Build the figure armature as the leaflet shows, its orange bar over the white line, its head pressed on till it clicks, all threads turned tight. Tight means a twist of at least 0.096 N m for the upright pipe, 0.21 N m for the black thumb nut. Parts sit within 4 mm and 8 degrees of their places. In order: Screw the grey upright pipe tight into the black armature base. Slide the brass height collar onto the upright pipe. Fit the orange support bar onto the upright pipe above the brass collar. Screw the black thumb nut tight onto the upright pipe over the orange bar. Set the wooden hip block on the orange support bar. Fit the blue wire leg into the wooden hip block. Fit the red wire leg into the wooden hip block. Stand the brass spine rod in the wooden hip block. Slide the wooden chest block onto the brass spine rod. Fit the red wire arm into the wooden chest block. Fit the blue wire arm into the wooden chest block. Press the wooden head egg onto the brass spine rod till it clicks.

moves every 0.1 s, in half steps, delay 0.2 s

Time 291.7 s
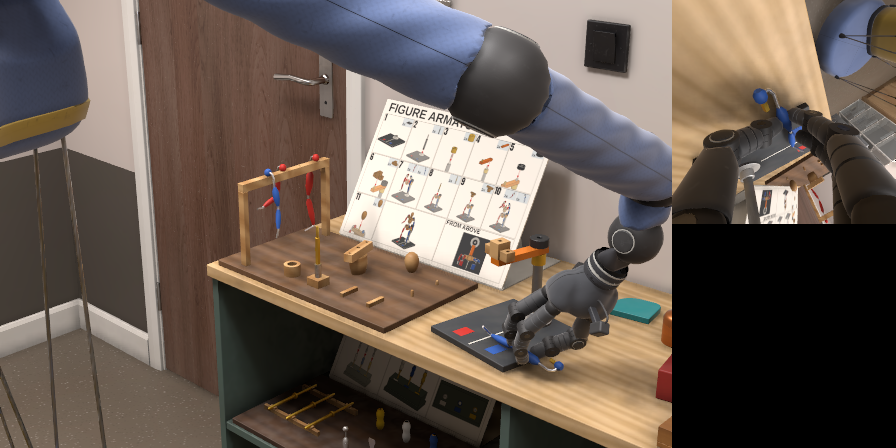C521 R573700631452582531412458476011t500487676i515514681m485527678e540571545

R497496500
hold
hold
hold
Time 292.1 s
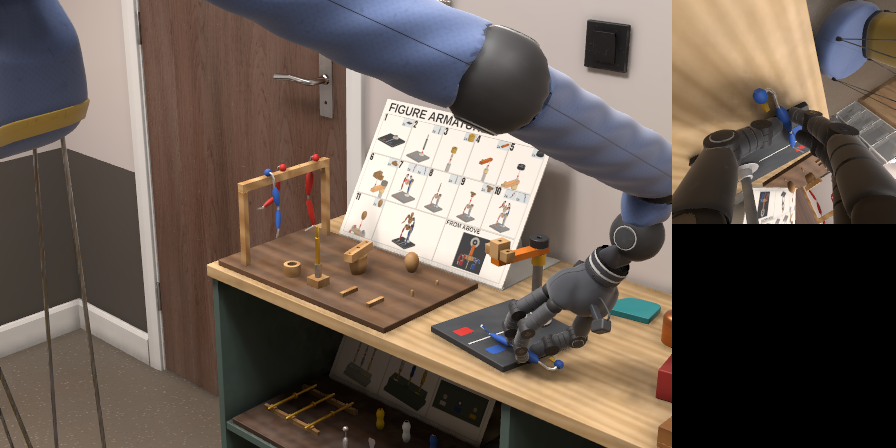C521 R573700631452582530413458475011t500487676i515514681m485527678e540571547

hold
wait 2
Rt500499501i500496499
Rt500501500i500499500
R496496499t500499500i500502500m500502500
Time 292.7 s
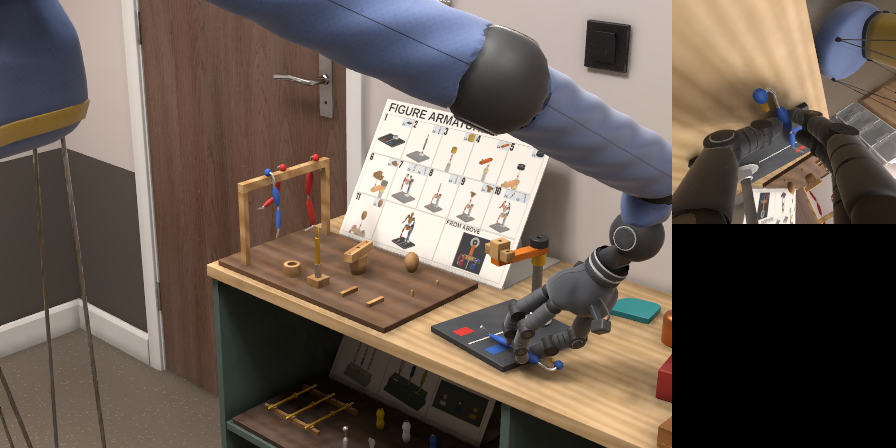C521 R573700631452582530413458476012t500487676i515514682m485527678e540571547

Rt500498499i500503499m500503500
Rt500496499i500504499m500505500
Rt500490500i500510498m500508500
Rt500487501i500514498m500509500
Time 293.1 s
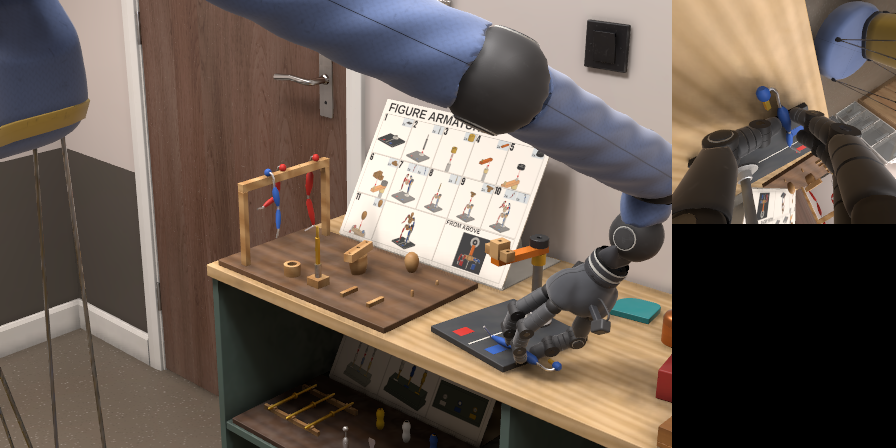C521 R573700631452582530413458475016t500485676i515517681m485529678e540571547

Ri500510498m500505500
Ri500505498m500499500
Ri500500499m500495500
Rm500493500
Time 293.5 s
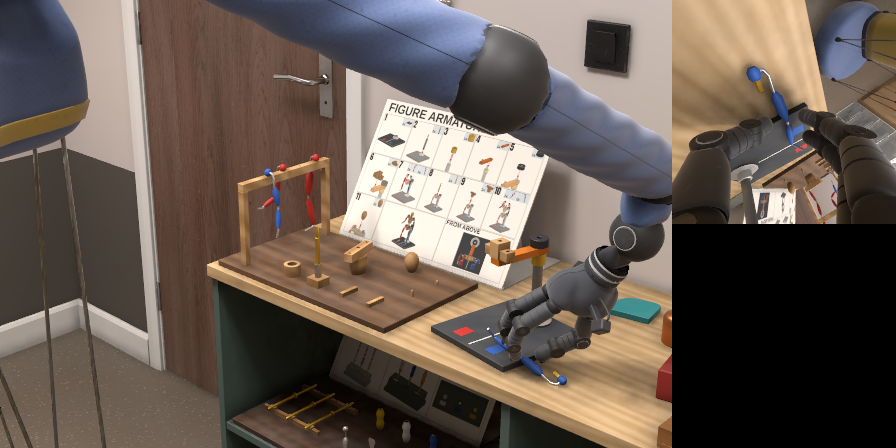C521 R573700631452582530413458476038t500472677i515528679m485537678e540571547

Rm500493500
R496494499
R496492499
R497490500501504499500
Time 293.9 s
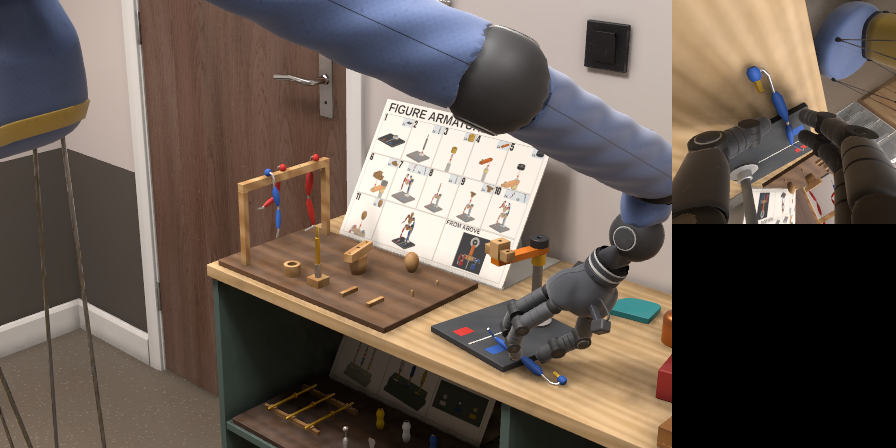C521 R573700631452582530413458476035t500471677i515528678m485530678e540571547

R500486500504510496500
R501482499508514494500
R503480497508514494500
R503482500507512496500
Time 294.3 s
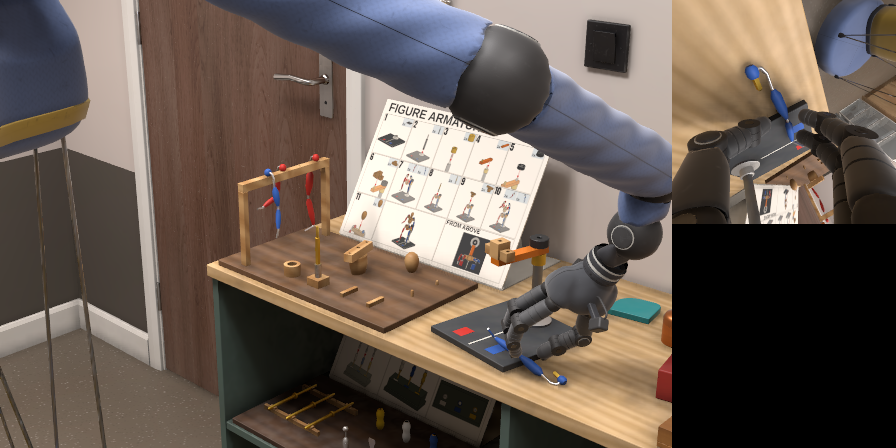C521 R573698631455583533411460479034t500471677i515528678m485528678e539570543

R501486501504510496500
R499490501503508497500
hold
hold
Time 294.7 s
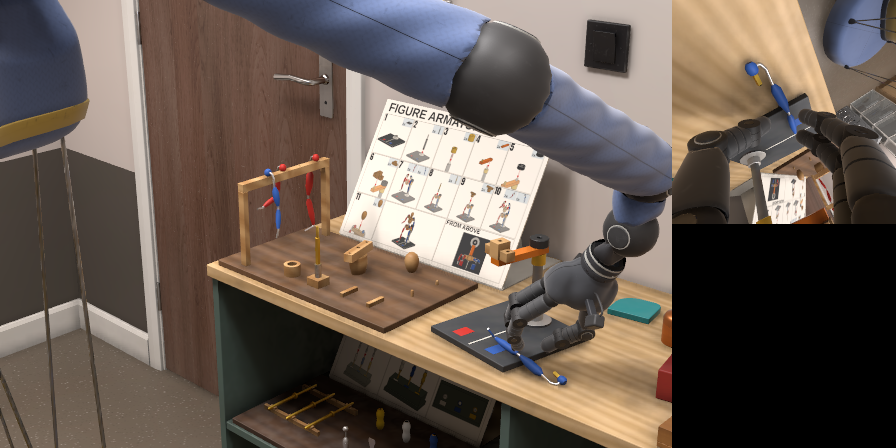C521 R574696632460583540408463485034t500471677i515528678m485528678e538567533

hold
hold
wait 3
R493502487505496489500t500506500i500495500m500495500
R488508478511494477500
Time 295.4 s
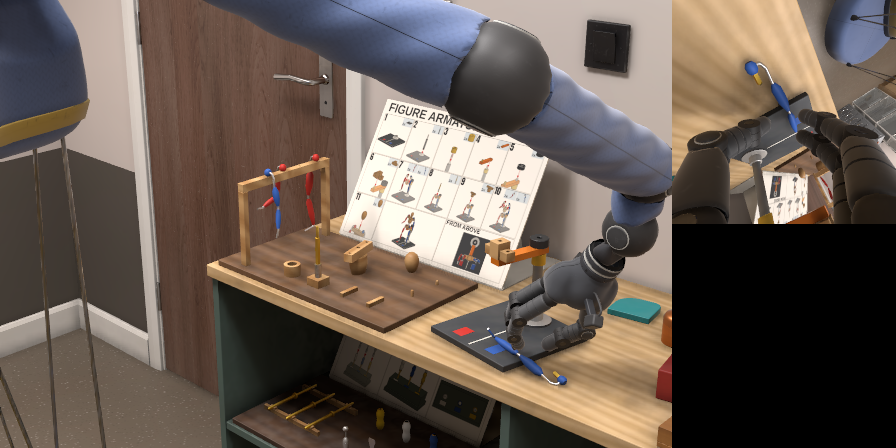C521 R574696632461583540408463485034t500471677i515528678m485528678e537567532

R488512475509496476500i500495500m500495500
R491512483507498481500t500503499i500498499
R494512492504498490500t500507498i500495499m500495499
R496514499t500500499i500499500m500499500
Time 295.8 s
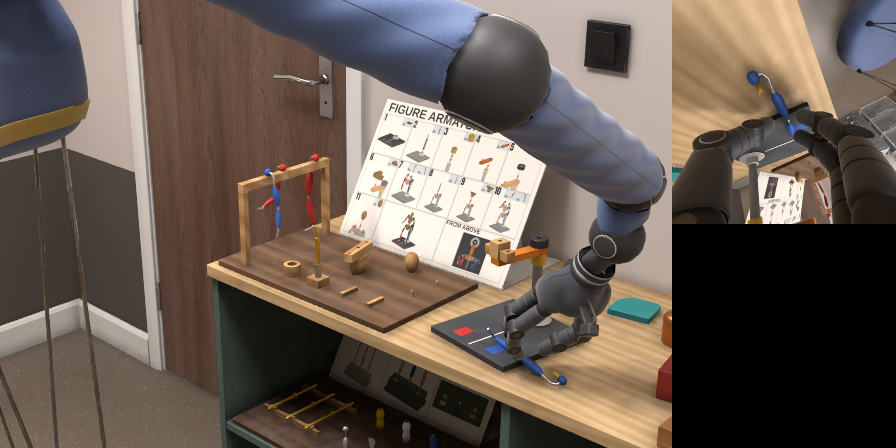C521 R573698628469585543405475481024t500477677i515524678m485523678e535564523

R497514500501500499500t500498500
R497510500
R496506499
R496502499t500500501
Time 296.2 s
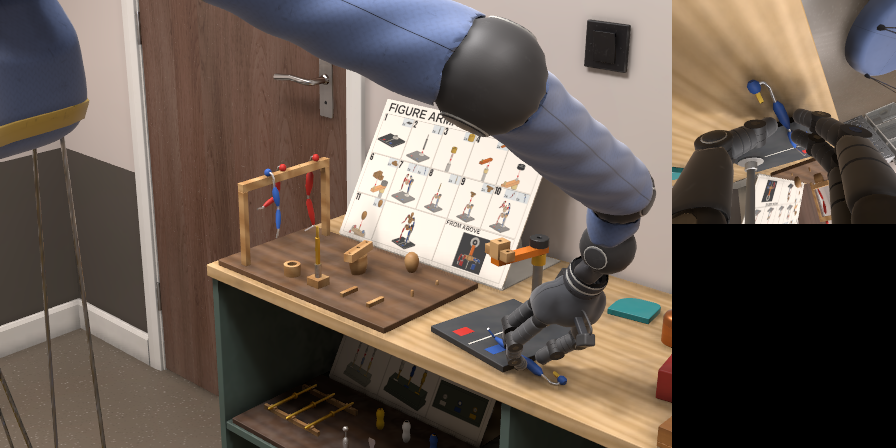C521 R573701628472585544404479480020t500479676i515521678m485521678e534565522

hold
hold
hold
hold
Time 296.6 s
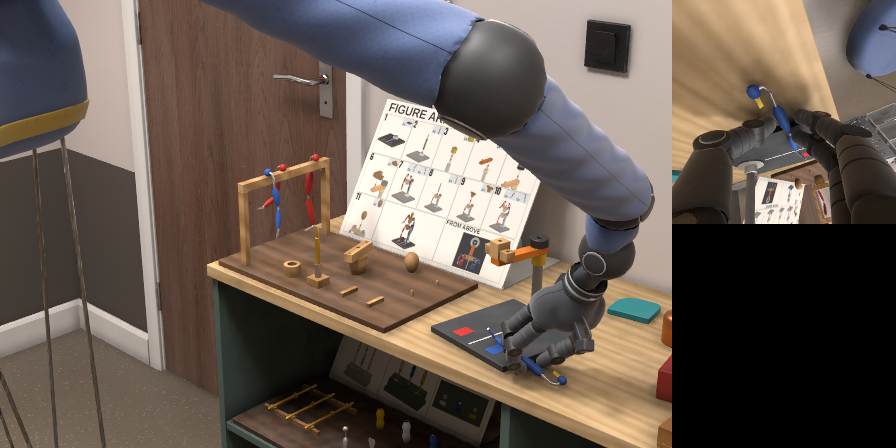C521 R573703627473585545404480480022t500477677i515522678m485521678e534565522

Rt500509500i500494501
Rt500506502
Rt500506502i500494501
Rt500507500i500492499
Rt500508498i500493499
Rt500508496i500491498
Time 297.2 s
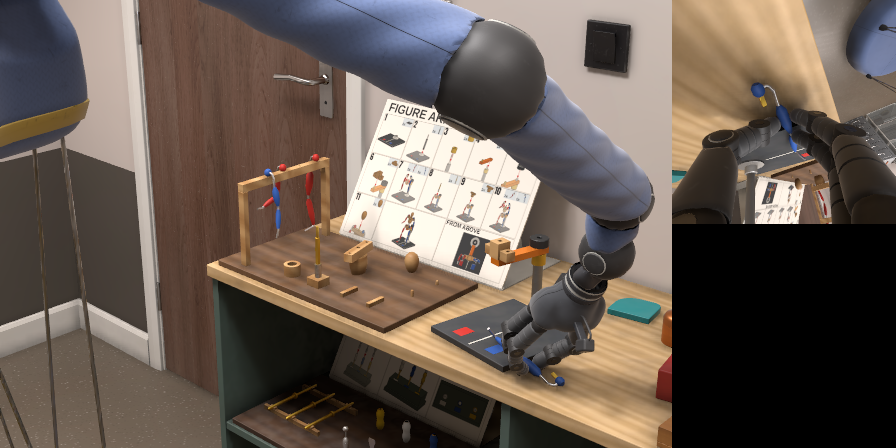C521 R573703627473585544404480480012t500484678i515517679m485521678e534565522

Rt500505495i500490497
Rt500502496i500489496
Rt500501496i500488495
Ri500488495
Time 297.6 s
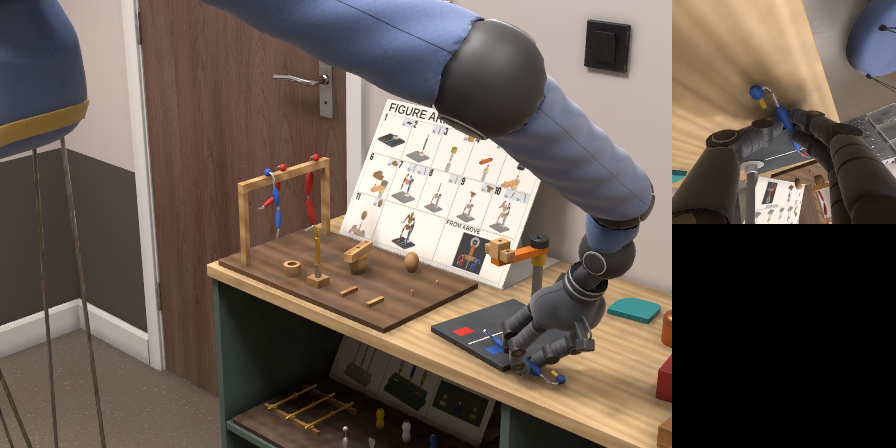C521 R573703627472585544404480480009t500487676i515515680m485521678e534565522

Rt500502499i500488495
Rt500505501
hold
hold
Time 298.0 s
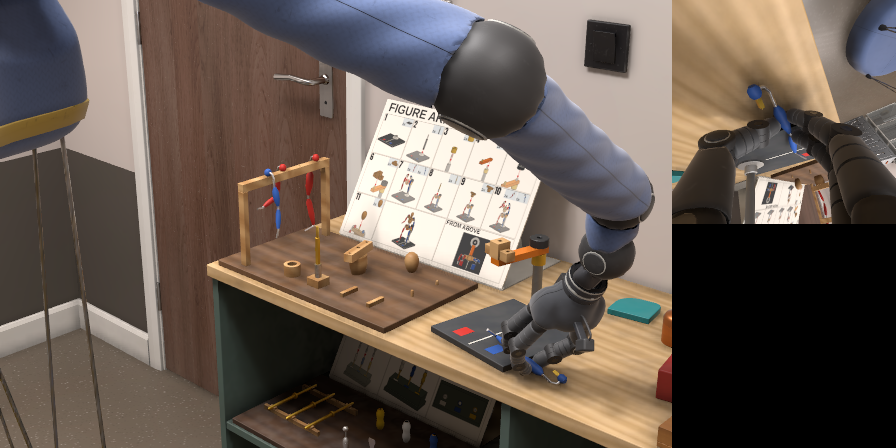C521 R573703627472585544404480480010t500484675i515512678m485521678e534565522

hold
R499496501
hold
hold
